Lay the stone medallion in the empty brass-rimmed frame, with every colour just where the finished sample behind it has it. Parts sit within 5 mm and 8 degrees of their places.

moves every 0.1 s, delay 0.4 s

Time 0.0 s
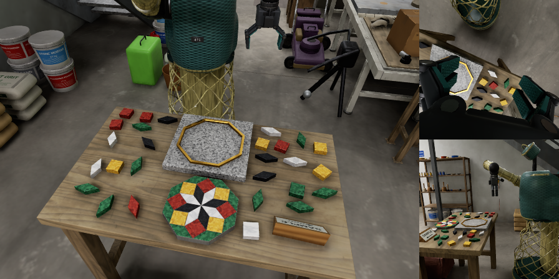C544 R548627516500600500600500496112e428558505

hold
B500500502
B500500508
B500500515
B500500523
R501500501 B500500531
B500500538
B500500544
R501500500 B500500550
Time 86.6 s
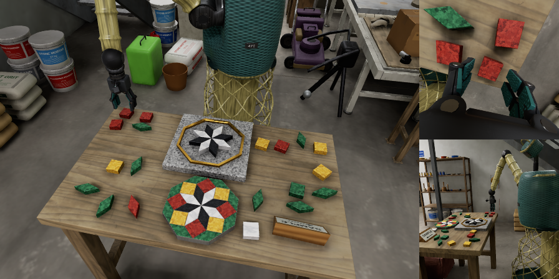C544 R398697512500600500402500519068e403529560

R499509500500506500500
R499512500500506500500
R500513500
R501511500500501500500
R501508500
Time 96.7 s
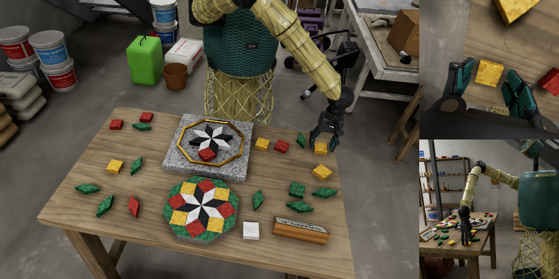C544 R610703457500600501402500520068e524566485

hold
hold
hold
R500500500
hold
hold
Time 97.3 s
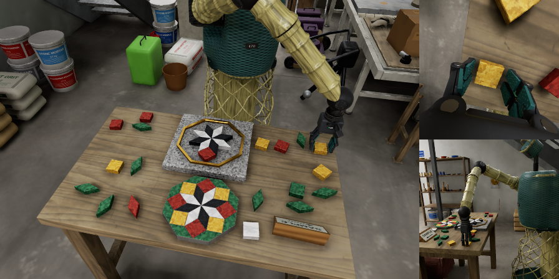C544 R610704457500600501402500520056e524567485

hold
R500490500
R498479500
R486471498
R472470496
R460475494
R452482493e459479503
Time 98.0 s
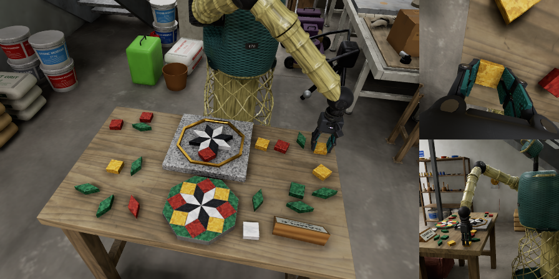C544 R610703457500600501402500520049e523566485

R448488493e458482503
R447491493e457486503
R447494493e457490503
R446496493e457492504
R446497493e457493505
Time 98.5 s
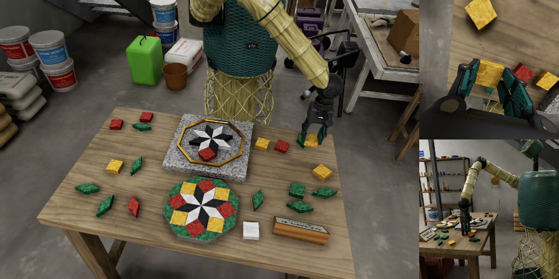C544 R593690454500600500402500520049e507555487

R447497492e458494506
R447498493e458496506
R447500493e458497507
R447500492500499500500e459499508
R447500493
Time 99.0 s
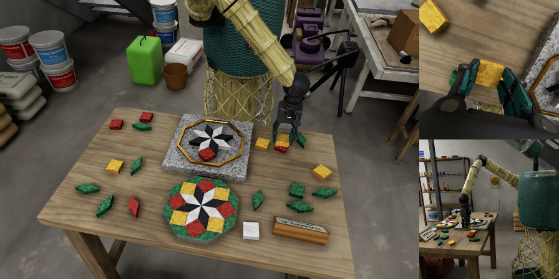C544 R563687450500600500402500520049e482549489

R448501493
R450502494
R457503494
R464503495
R475502496
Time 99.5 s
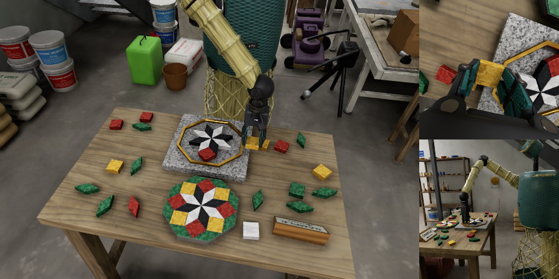C544 R534686445501600500402501519049e458548493

R484501498
R493500499
hold
hold
hold
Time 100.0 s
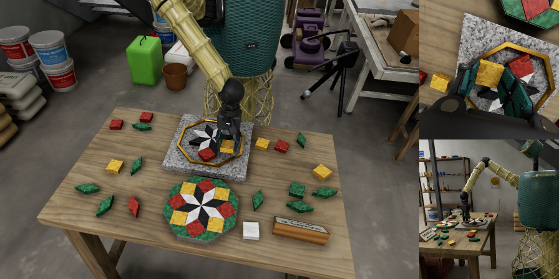C544 R512688442501600500402501519049e441550498

hold
R500503500
R501506500500501500500
R501508500
R500508500
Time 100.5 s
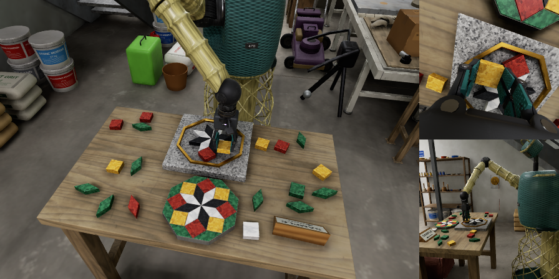C544 R510688442500600500402500519049e440551498

R499507502
R498506503
R499506502
R500505501
R501503500
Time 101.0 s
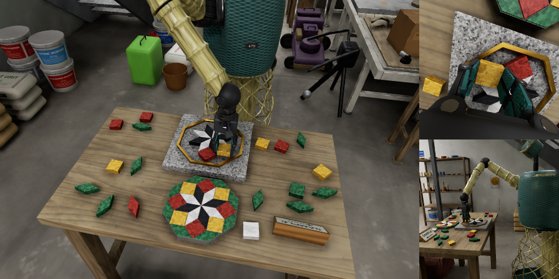C544 R510692442500600500402500520049e441552496

R501501500500500500510
R500500501500500500506
hold
R500500500
R501500500
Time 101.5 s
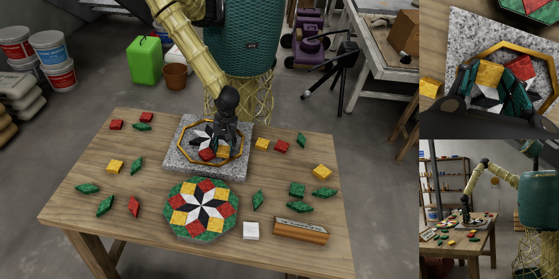C544 R509695443500600500402500520049e441553495

hold
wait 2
R506494502500497500500
R513488504500494500500
R522489506500491500500
R530493508500486500513
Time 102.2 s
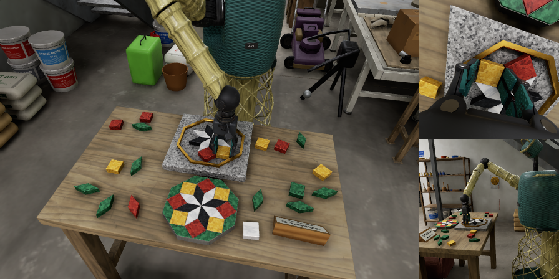C544 R509695443500600500402500520055e442553495

R532497508500483500500e519500493
R531498508500483500500
R529499508500482500500
R528499508500482500500
R527501507500482500500
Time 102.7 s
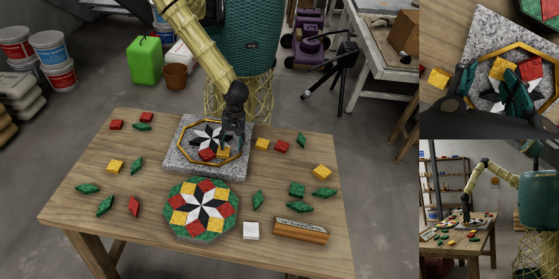C544 R518691445500600500400500505055e445552495

R526502507500482500500
R526501507501482499500
R526501507501482499500
R525503507500483500500
R526503507500482500500
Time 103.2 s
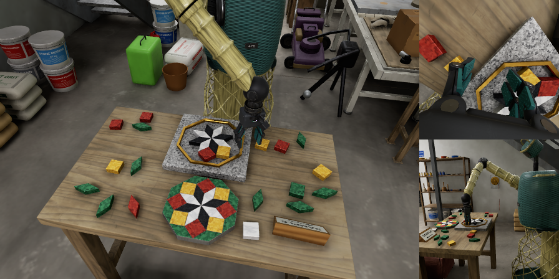C544 R534691450499600500404499471068e454554490

R528503507500482500500
R528503507500482499500
R529505508500483499500
R529506508500484500500
R528506508500485500500
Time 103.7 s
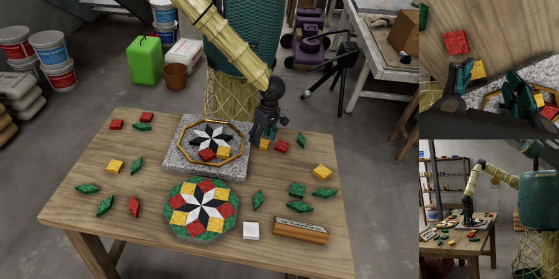C544 R549692454499600501420500440068e462558486

R525506507500488499500
R520506505500492499500
R514504503500495500500
R507503502500497500500
R502501501
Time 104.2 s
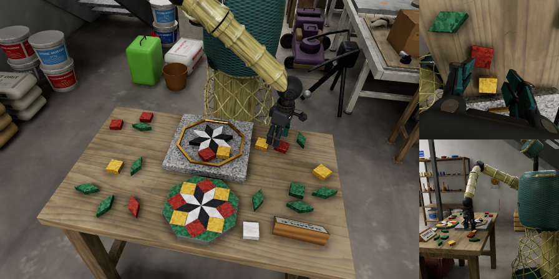C544 R564695458499600500443500418068e473563481

hold
hold
hold
R500504500
R500508500
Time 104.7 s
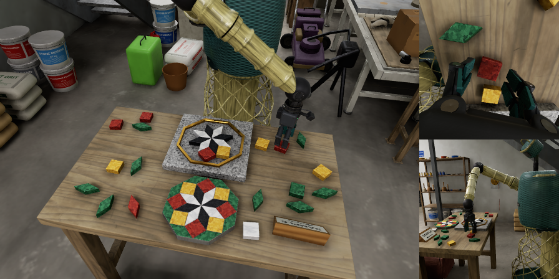C544 R571697459499600500451500413068e478566479

R500512500500501500500
R500513500e507503498
R500511501e506503498
R500508501
R500505500
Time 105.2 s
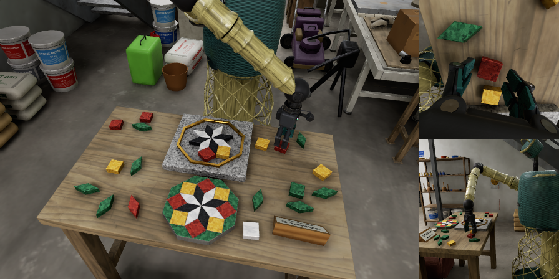C544 R571699459500600500451500413068e478567479

hold
R500500500
R500500500500500500471
hold
hold
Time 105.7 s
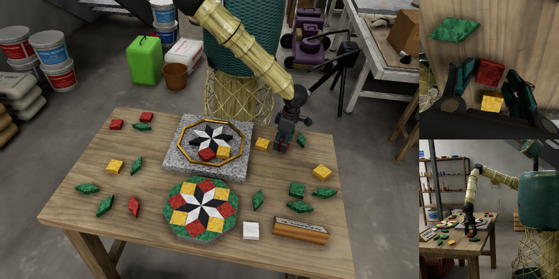C544 R571704459500600501450500413068e480569477

hold
hold
hold
R499490500
R496480500
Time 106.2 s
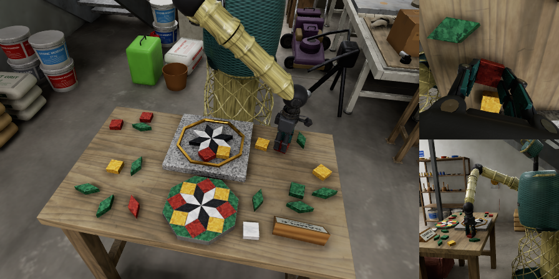C544 R571704459500600501450500413049e480570477

R486472500500503500500
R473470499500506500500
R461474498500509500500
R454480498500512500500
R450487497500514500500
R449492497500515501500e462487518
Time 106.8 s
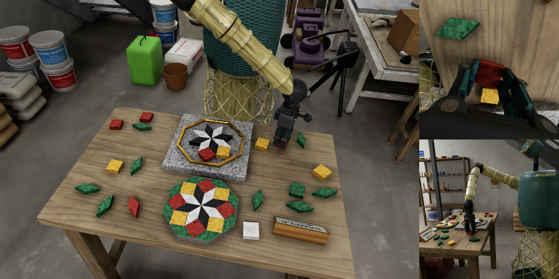C544 R568697459500600500449500414049e476565480

R449496498501515501500e465489518
R451498498501514501500e465493517
R458501498500512501500
R466502498500509501500
R476503499500505501500
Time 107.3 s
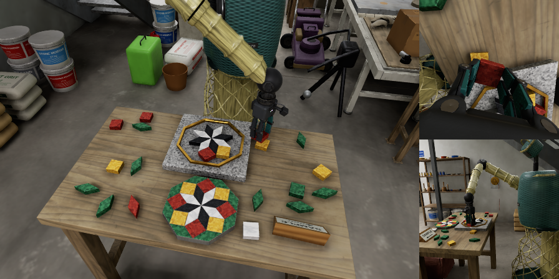C544 R543687458500600500431500428049e453556489

R485502499500503500500
R493501499
R498500500
hold
hold
